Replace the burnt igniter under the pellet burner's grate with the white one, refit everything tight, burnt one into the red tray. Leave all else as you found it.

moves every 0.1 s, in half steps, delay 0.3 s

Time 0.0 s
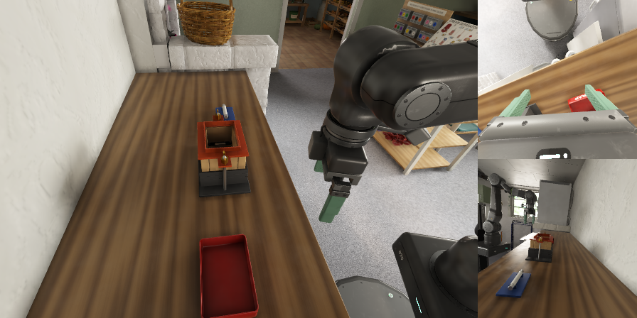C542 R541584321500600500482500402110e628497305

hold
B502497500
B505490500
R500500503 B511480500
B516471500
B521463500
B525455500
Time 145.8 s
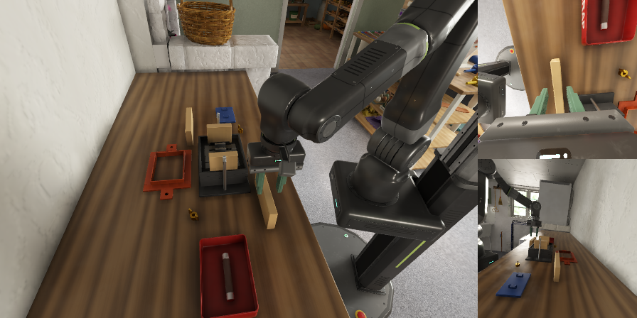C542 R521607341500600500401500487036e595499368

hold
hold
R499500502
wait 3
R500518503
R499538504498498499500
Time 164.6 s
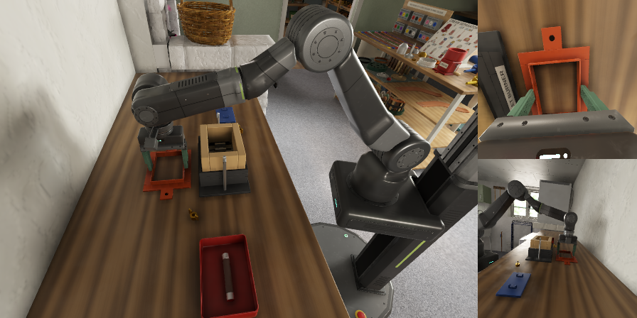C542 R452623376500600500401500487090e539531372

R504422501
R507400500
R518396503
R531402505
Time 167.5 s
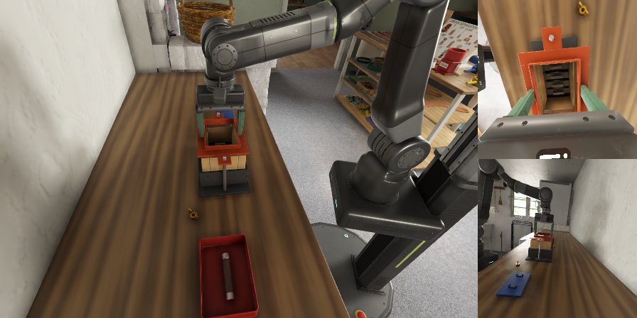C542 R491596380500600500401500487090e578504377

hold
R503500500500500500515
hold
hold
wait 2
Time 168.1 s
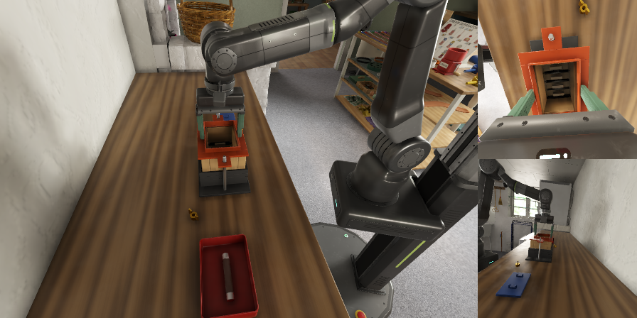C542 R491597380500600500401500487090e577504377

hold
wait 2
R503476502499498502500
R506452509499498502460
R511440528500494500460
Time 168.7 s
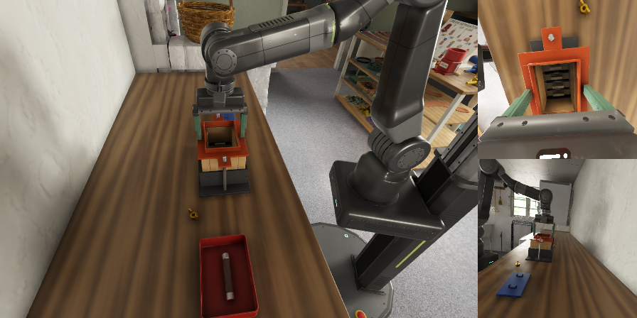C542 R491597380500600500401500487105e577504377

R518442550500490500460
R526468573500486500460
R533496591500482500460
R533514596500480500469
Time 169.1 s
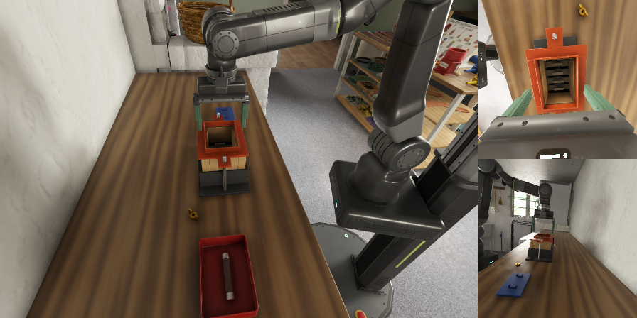C542 R492587384500600499401499483086e582502379

R533520596502480501500
R535524595502480501500
R534530592502482501500
R530548581503484500500
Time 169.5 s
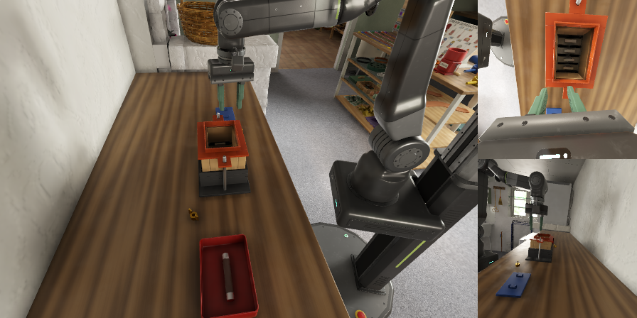C542 R498587404499600499405499470034e586501385

R523568564501486498500
R514586538
R508590516502498501500
R504574505502498501500
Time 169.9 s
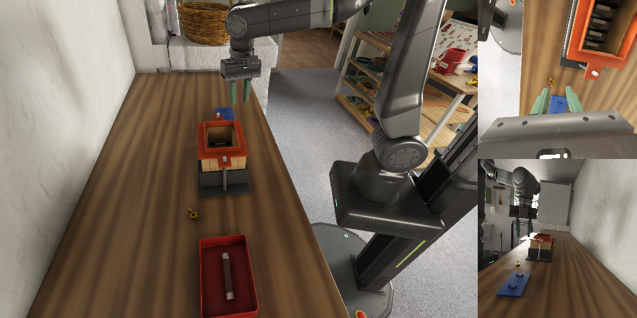C542 R505596423499600499410499457034e583502391

R503552500
R501534498
R501520498
R503508500
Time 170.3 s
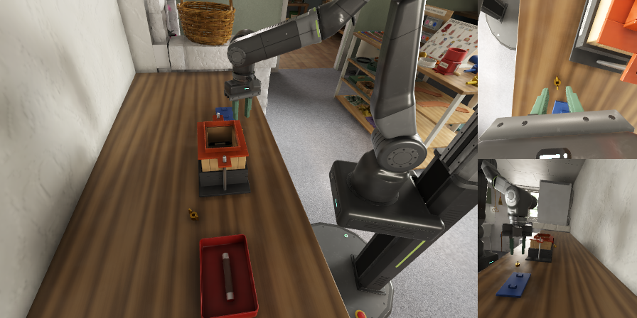C542 R506614427499600499411499455034e576505394

hold
hold
hold
R502514497501504498500
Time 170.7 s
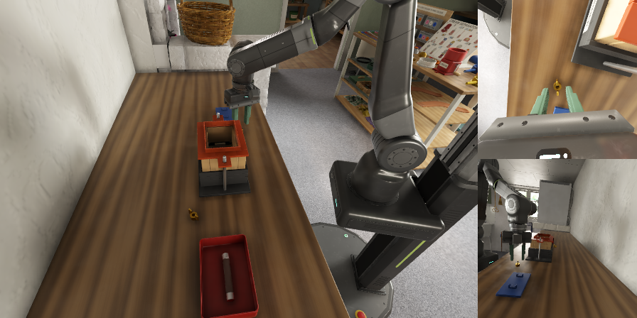C542 R506618427499600499411499455034e574506394

R501528496501506498500
R502530497
R503522500
R503510500
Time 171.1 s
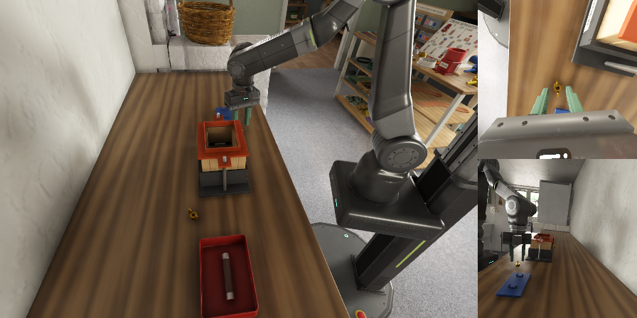C542 R506621427500600500410500457034e572506394

R501502498
hold
R503498500500500500466
hold
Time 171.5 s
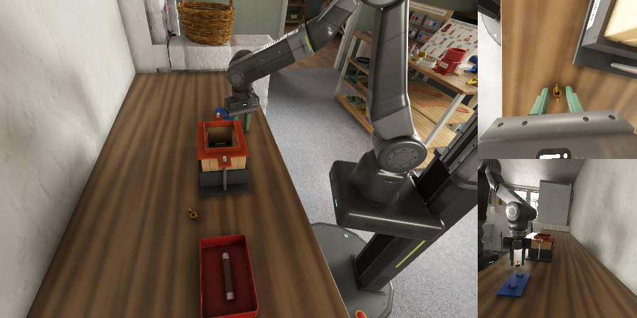C542 R506624427500600500410500457034e571507394

hold
hold
hold
hold
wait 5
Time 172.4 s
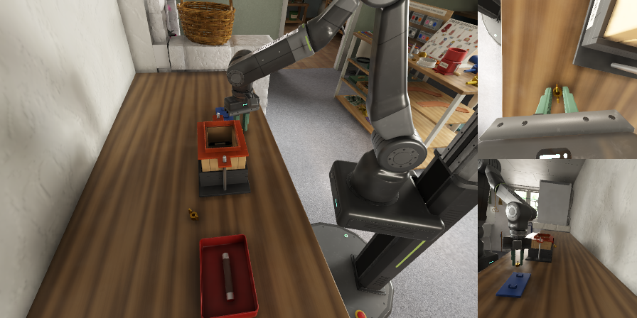C542 R506624427500600500410500457017e571507395

hold
R498478496
R494454491500498500500
R487432481500494500500
R475418469500492500500
R467414461500490500500
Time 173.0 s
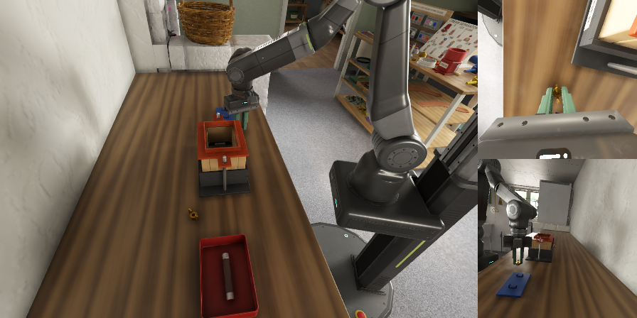C542 R505619426500600500410500456017e573506394

R465416457500488500500
R464418454500486500500
R463422453500486500500
R463432453500486500500
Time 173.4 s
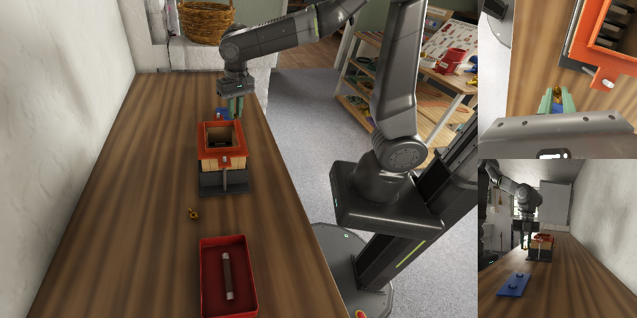C542 R498601418500600500414500450017e578504389

R463448456499488502500
R472482467499490502500
R486514482
R496524492500498500500
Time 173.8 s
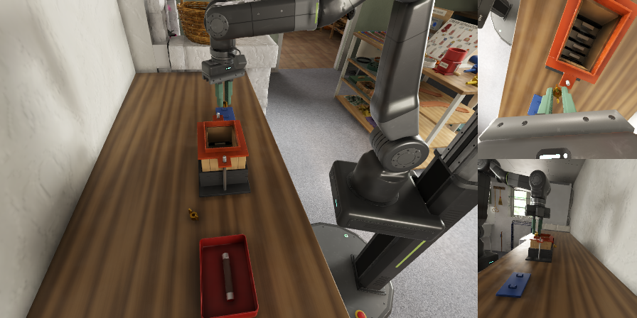C542 R490586407500600501419500441017e577504386

R501516498
R503508500
hold
hold
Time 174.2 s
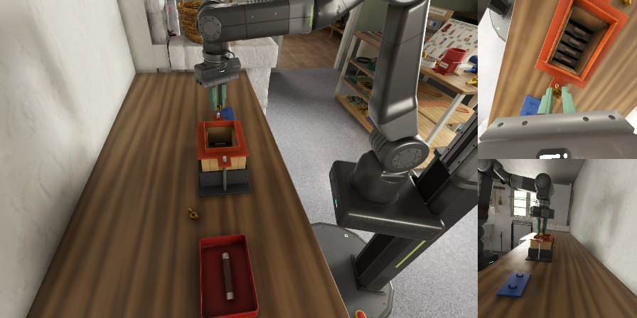C542 R488590405500600500421500439017e575505385

hold
R502504501498498499500
R502512501498496499500
R502516501
R503516500
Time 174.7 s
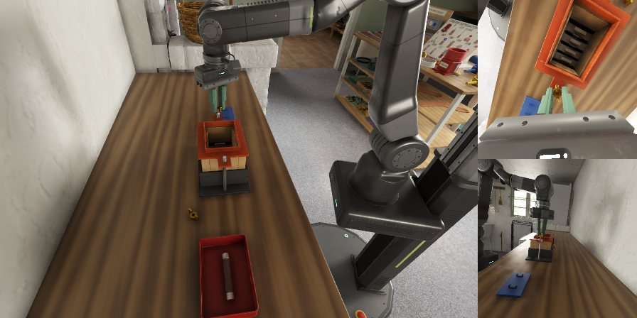C542 R488591405500600500421500438017e574505385

R503516500
R503510500
hold
hold
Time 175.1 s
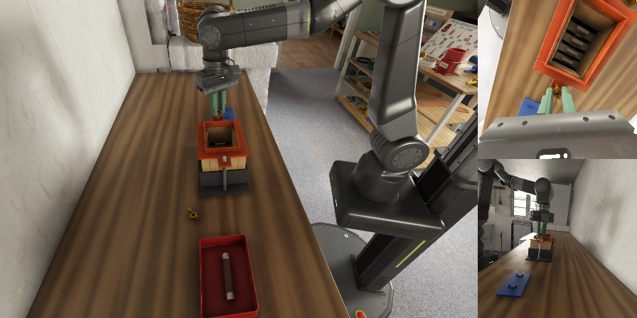C542 R488595405501600500422500437017e573506385

R500500500500542500500
R500500500500586500500
R502500501500600500500
R502500501500594500500
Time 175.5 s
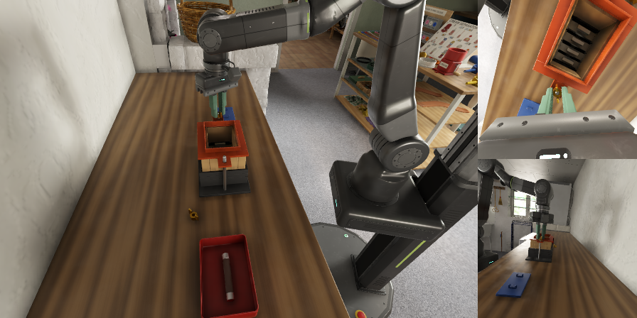C542 R488595405501600500415500448017e573506385

R503500500500558500500
hold
hold
hold
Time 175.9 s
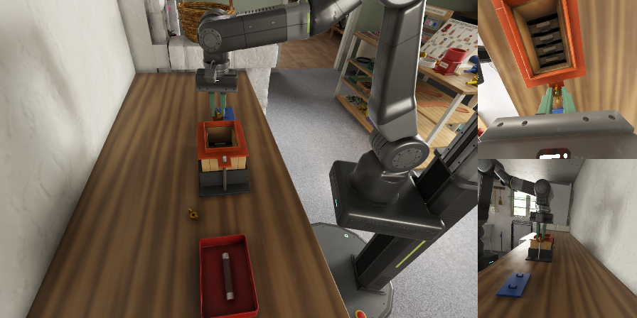C542 R488595405500600499400500508017e573506385

R503500500501500498517
hold
hold
hold
hold
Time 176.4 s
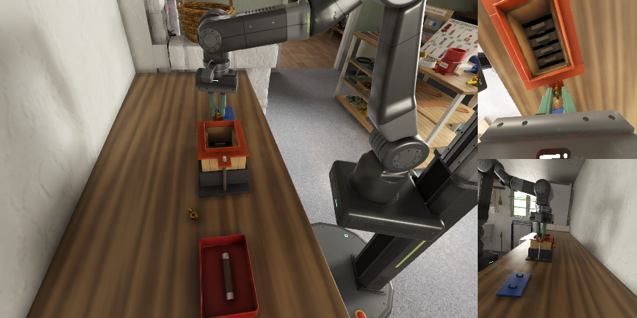C542 R488595405500600500400500509017e573506385

hold
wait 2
R509488512
R518478523
R522484524
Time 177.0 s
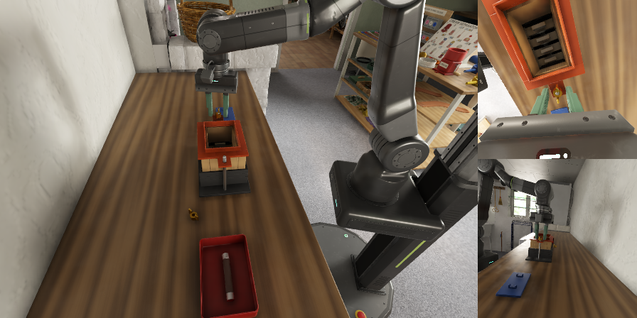C542 R488595405501600500400501509034e573506385

R523494517
R526498509500494500500
R530500502500486500500
R530500497500482500500
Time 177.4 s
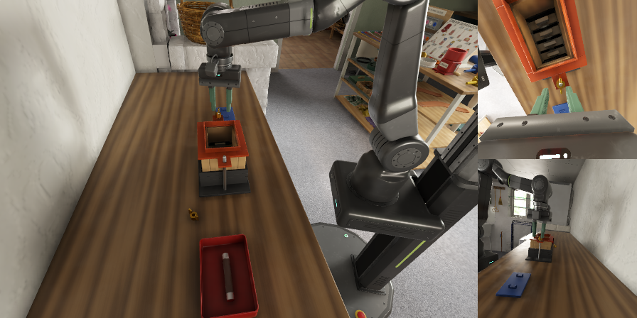C542 R492593410501600500400501509034e576504387

R522498487500482500500
R512498469500482500500
R505500456500482500500
R498500462500482500500
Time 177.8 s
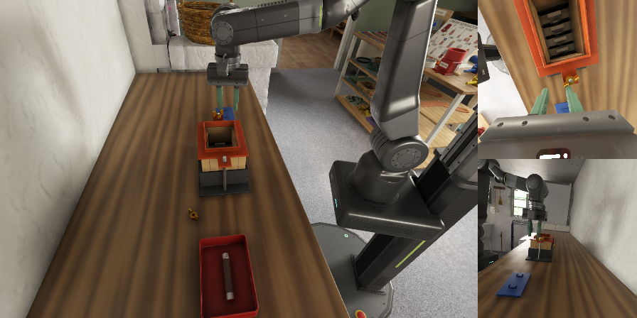C542 R496593409500600500400500499034e581502386

R491498476500482500500
R481500489498482499500
R474500495497482500500
R473500503499482502500
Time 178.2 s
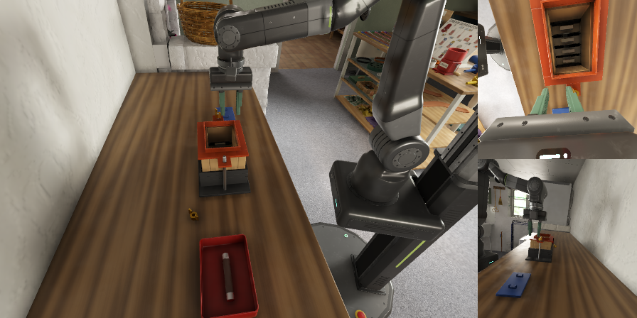C542 R496593402500600500401500485033e581502384

R478500513502482501500
R482498534500482500500
R484498548500482500500
R492500544500482503500
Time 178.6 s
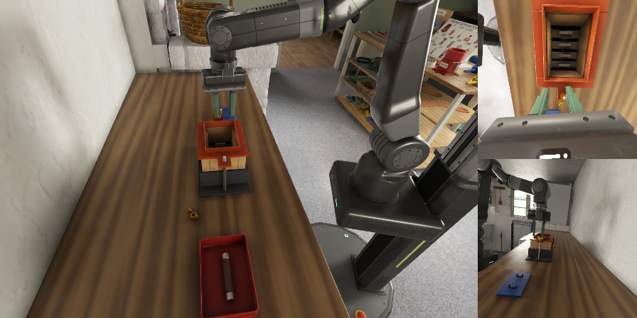C542 R491593402500600500404500472033e576504384

R505500531499484502500
R519498521500484500500
R526498519502482501500
R527498510502482501500
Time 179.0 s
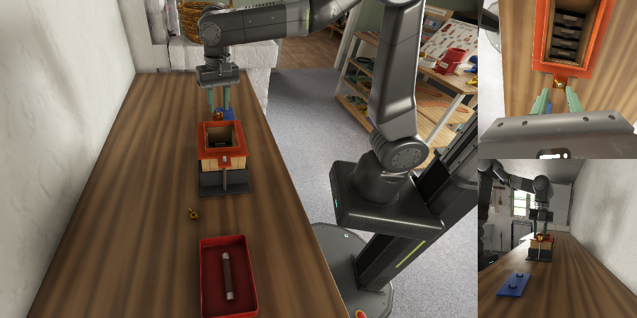C542 R488593410500600499409500459034e574505387

R527498500501482498500
R527500480501482498500
R528500466500484500500
R519498464500484500500
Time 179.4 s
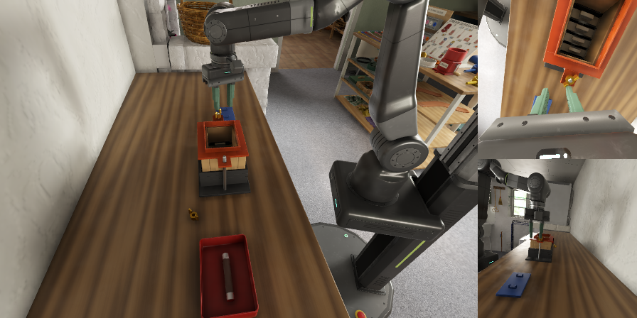C542 R493593413500600500415499447034e577504388

R503498472500482500500
R488500479498482499500
R480500480498482499500
R475500487500482500500
